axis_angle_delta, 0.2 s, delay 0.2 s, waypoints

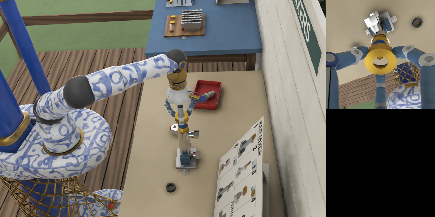R 514 117 252, 0 0 -100, -71 -70 0, 43, tips 0 -30 145, 25 15 146, -25 15 145. Base. Camera 800 -828 1227, -26 68 -68, 96 25 -11

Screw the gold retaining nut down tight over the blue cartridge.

position: 0.1 -0.1 -1.0; rotation: -0.04 -1.00 -0.09 0.4; gripper: 2.8; thumb: 0.0 2.5 -1.2; index: -3.3 -2.0 -2.1; middle: 3.2 -1.9 -2.0
base: 0.0 0.0 0.0
